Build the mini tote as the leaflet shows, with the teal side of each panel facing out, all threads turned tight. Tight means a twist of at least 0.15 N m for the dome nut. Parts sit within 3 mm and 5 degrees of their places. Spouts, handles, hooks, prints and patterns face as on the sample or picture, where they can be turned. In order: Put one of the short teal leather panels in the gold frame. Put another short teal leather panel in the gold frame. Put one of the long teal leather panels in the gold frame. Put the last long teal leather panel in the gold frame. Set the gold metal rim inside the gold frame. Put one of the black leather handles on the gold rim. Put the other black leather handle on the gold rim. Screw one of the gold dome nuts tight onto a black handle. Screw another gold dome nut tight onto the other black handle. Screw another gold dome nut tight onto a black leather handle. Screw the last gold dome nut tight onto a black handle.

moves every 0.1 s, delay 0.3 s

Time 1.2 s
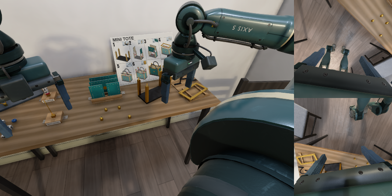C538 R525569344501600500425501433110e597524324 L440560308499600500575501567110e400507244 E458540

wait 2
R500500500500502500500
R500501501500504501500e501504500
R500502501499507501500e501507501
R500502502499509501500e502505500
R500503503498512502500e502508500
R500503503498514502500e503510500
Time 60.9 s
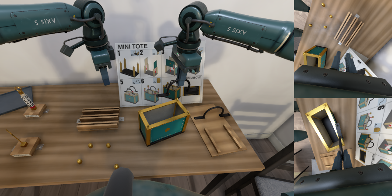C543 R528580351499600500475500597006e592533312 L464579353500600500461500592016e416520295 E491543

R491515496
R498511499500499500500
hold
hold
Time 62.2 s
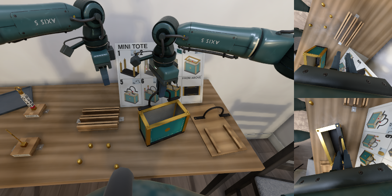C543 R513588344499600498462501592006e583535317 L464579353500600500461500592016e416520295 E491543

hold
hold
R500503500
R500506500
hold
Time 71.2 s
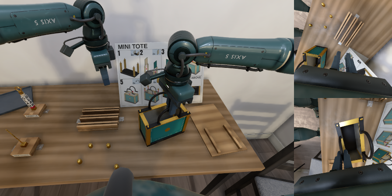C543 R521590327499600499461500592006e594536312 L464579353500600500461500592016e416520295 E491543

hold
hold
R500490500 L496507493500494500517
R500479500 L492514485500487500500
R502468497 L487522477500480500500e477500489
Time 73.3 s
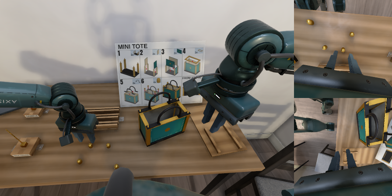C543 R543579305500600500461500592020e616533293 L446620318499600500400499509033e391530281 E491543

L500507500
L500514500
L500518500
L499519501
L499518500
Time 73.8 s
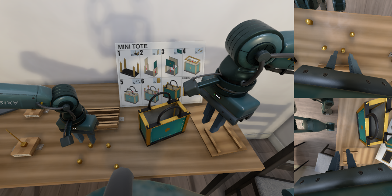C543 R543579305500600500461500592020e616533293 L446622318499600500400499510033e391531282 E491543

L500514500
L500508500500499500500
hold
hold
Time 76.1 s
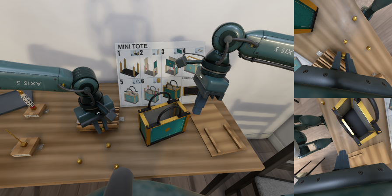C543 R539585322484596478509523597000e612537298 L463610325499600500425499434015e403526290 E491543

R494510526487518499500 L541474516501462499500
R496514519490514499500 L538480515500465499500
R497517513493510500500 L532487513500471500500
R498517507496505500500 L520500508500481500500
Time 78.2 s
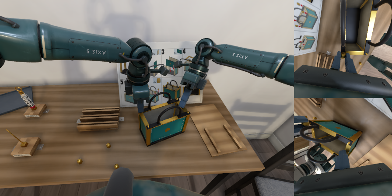C543 R533597342467584458551554567000e599543309 L494595338499600501517501401015e433518301 E491543

L500503500
L500499500
L500496500
L500493501
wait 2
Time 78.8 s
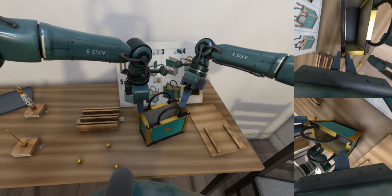C543 R533597342467584458551554567000e599543309 L494595338499600501517501401015e433518301 E491543

hold
L500502500
L500505499
L500506500
L500505500
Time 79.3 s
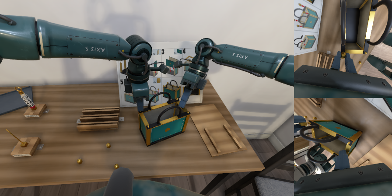C543 R533597342467584458551554567000e599543309 L494593338499600501517501401015e433517300 E491543

L500505500
L500505500
hold
hold
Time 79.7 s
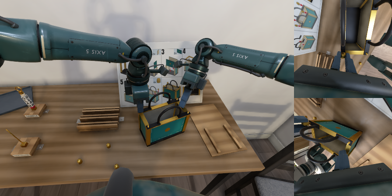C543 R533597342467584458551554567000e599543309 L494595338499600501517501401015e433518301 E491543

L501502501500523500500
L500502501500546500500
L500502501500554500500
L500502501500555500500
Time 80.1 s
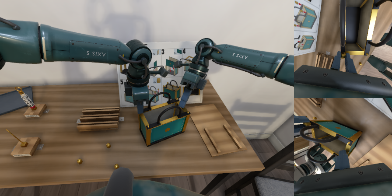C543 R533597342467584458551554567000e599543309 L494596338499600501517501401015e433518301 E491543

L500502501500557500500
L500502501500556501500
L500502501500556501500
L500502501500556500500
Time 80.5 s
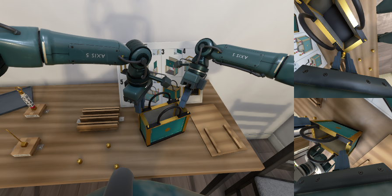C543 R533597343467584458551554567000e599543309 L494596338499600501446500416015e431522301 E491543

L500502501499556500500
L500502501500556501500
L500501501500556501500e500502500
L500501501500556501500
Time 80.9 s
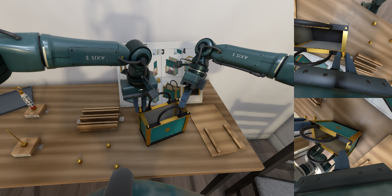C543 R533597343467584458551554567000e599543309 L494596338499600501402499483015e430525302 E491543

L500502501500556500500
L499502501500556500500
L499501501500555501500
L499501501500556501500
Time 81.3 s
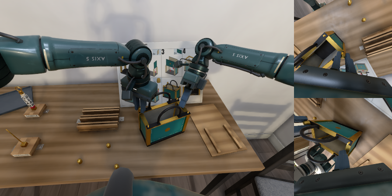C543 R533597343467584458551554567000e599543309 L494596338499600500421499561015e430527302 E491543

L499501501500555500500
L499501501500556500500
L499501501500556501500
L499501501500555501500
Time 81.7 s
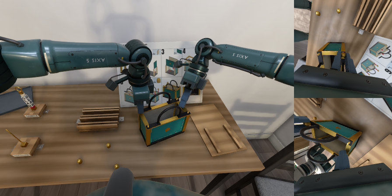C543 R533597343467584458551554567000e599543309 L494596338499600500492500600015e429529302 E491543

L499501501500556501500
L499501501500556501500
L499501501500555501500e500500500
L499501501500555501500
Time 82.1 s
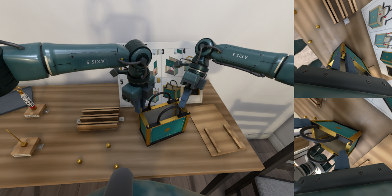C543 R533597343467584458551554567000e599543309 L494596338499600500568500573015e429531302 E491543

L499501501500555501500
L499501501500555501500
L499501501500555501500
L499501501500552501500
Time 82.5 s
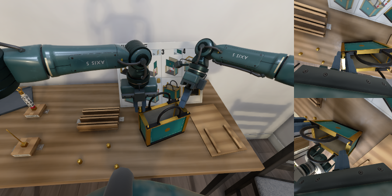C543 R533597342467584458551554567000e599543309 L494597338499600500600501499015e428532302 E491543

L499501501500533501500
hold
hold
L499501501500500501500
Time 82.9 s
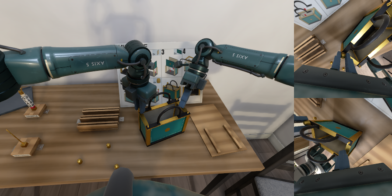C543 R533597342467584458551554567000e599543309 L494597338499600500564501423015e428534302 E491543

hold
hold
L500501501500499501510
L500501501500499501507
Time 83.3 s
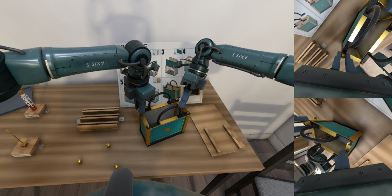C543 R533597343467584458551554567000e599543309 L494597338499600500560500420015e428534302 E491543

hold
hold
L500500500500496500500
L500500500500477500500
L500500500501456500500
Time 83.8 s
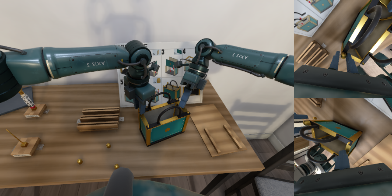C543 R533597342467584458551554567000e599543309 L494597338499600500561501421022e429534302 E491543

L501500500501446500500
L501500500500445500500e500494499
Re500499500 L501500500500444499500
L500499501500444500500
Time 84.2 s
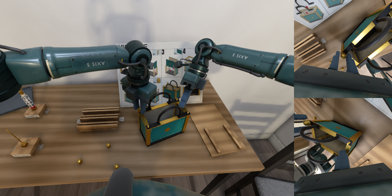C543 R533597342467584458551554567000e599543309 L494597338498600501584502446022e429533302 E491543

L500499501500444500500
L501500500500445500500
L501500500500445500500
L500500500501445500500
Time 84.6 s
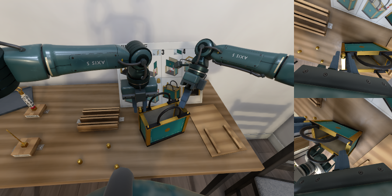C543 R533597342467584458551554567000e599543309 L494597338498600500597501526022e429531302 E491543

L500500500501444500500
L500501500500444499500
L500501501500445499500
L500500501500444500500
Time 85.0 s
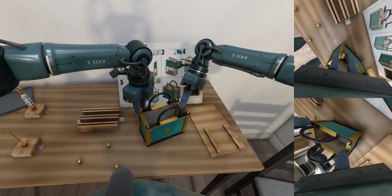C543 R533597342467584458551554567000e599543309 L494597338498600500546501589022e429530302 E491543

L500500500500444500500e503493500
L500500500500444500500
L500500500500444500500
L501500501500445500500
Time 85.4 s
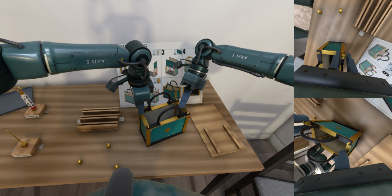C543 R533597342467584458551554567000e599543309 L494597338499600500465500594022e429529302 E491543

L501500500500444500500
L500500500500444500500
L500501500500445500500
L500501500500445500500e504490499
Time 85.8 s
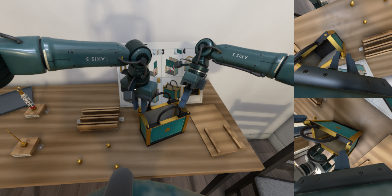C543 R533597342467584458551554567000e599543309 L494596338499600500407499537022e430526302 E491543

L500500500500444500500
L500499501500444500500
L501500501500444500500
L501501500500444500500
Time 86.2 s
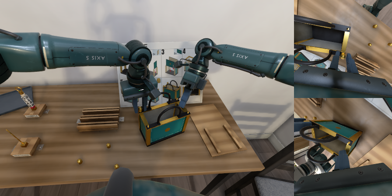C543 R533597342467584458551554567000e599543309 L494597338499600500410499456022e431523301 E491543

L500500500500444500500
L500500500500448500500
L500501500500468500500
L500500500500488500500
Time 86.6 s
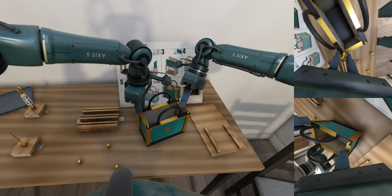C543 R533597342467584458551554567000e599543309 L494596338499600501473500404022e432520301 E491543

L500500501
hold
L501501500500501500478
hold
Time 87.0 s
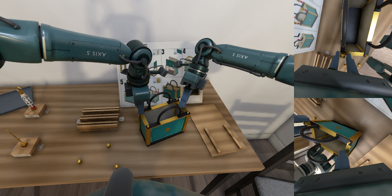C543 R533597342467584458551554567000e599543309 L494596338499600501523501403022e433518301 E491543

L500500500
hold
L500500500499504500500
L500500500499523500500
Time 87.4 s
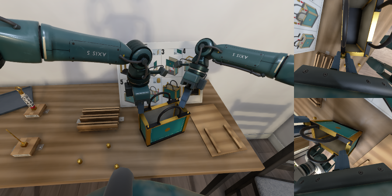C543 R533597342467584458551554567000e599543309 L494596338499600501522501402015e433518301 E491543

L500500500500544500500
L500500500500554500500
L500500501500555501500
L500500501500555501500
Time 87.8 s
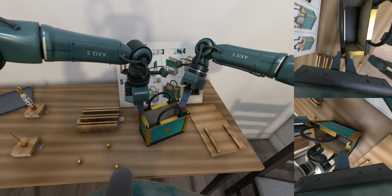C543 R533597342467584458551554567000e599543309 L494596338499600501508501400014e433519301 E491543

L500500501499555500500
L500500501499556500500
L500500500500556500500
L500500500500556500500
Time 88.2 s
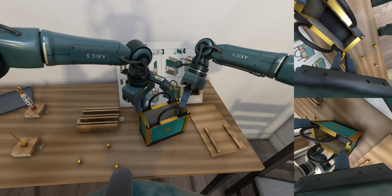C543 R533597342467584458551554567000e599543309 L494596338499600501433500426014e431522301 E491543

L500500500500555501500
L500500500500556501500
L500500501500556500500
L500501501500556500500
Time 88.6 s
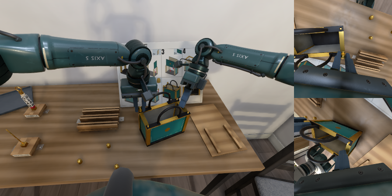C543 R533597342467584458551554567000e599543309 L494596338499600500400499500014e430526302 E491543

L500500500500556501500
L500500500500556501500e500501500
L501500500500556501500
L501500500500556500500
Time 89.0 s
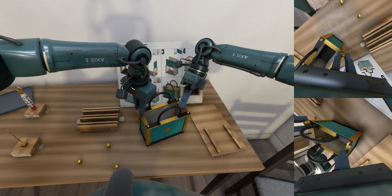C543 R533597342467584458551554567000e599543309 L494596338499600500433499574014e429528302 E491543

L501500500500556500500
L501500500500557500500
L500500500499556500500
L500500500499556500500
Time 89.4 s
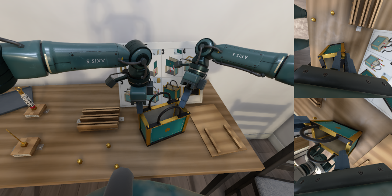C543 R533597342467584458551554567000e599543309 L494596338499600500510500600014e429530302 E491543

L500500500499556501500
L500500500500556501500
L500500500500555501500
L500500500499555501500
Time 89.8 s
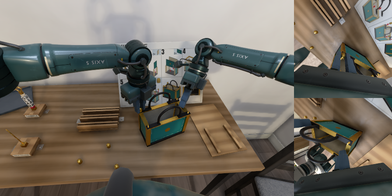C543 R533597342467584458551554567000e599543309 L494596338499600501587501550014e429532302 E491543

L500500500499556501500
L499500500500556501500e500499500
L499500501500552501500
L499500501500533501500
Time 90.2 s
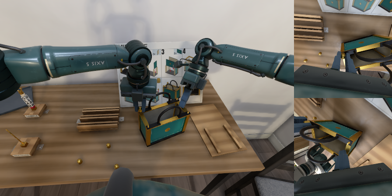C543 R533597342467584458551554567000e599543309 L494596338499600501598501480014e428533302 E491543

hold
L499500501500502501500
hold
hold
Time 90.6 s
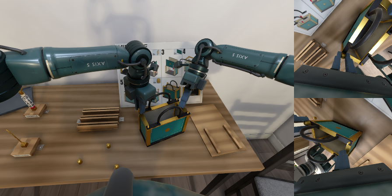C543 R533597342467584458551554567000e599543309 L494597338499600500562501422014e428534302 E491543

L499500501500499500510
L499500501500499500507
hold
hold
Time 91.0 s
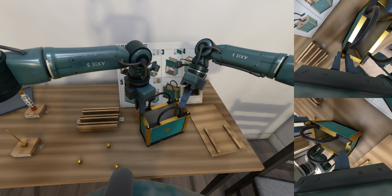C543 R533597342467584458551554567000e599543309 L494597338499600500560501420014e429534302 E491543

L500500500500496501500
L500500500500477501500
L501500500500456500500
L501501500500446500500
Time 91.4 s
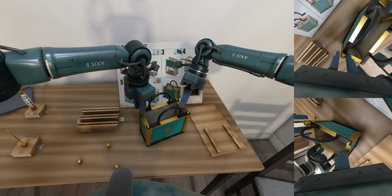C543 R533597342467584458551554567000e599543309 L494597338499600500561501421021e428534302 E491543

L501501500501445500500
L501500501501444500500
L500500501500444499500e501494500
L500500500500444499500
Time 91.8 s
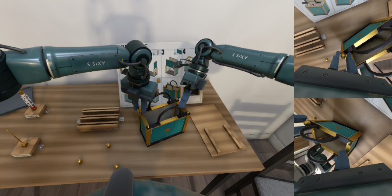C543 R533597342467584458551554567000e599543309 L494597338498600500593501464021e429533302 E491543

L500500500500444500500
L501500500500444500500
L501500500500444500500
L500500500500444500500
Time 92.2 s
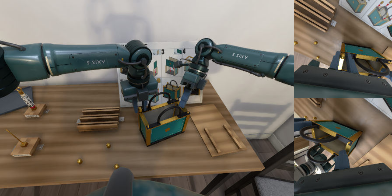C543 R533597342467584458551554567000e599543309 L494596338499600500590501544021e429531302 E491543

L500501501500444500500
L500501501501445500500
L500500500501445500500
L500500500500444500500
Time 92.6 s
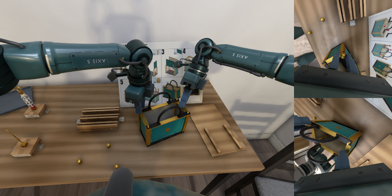C543 R533597342467584458551554567000e599543309 L494596338499600500526500596021e430530302 E491543

L500500501500444500500e501493499
L500500500500444500500
L500500500500445500500
L501500500500444500500
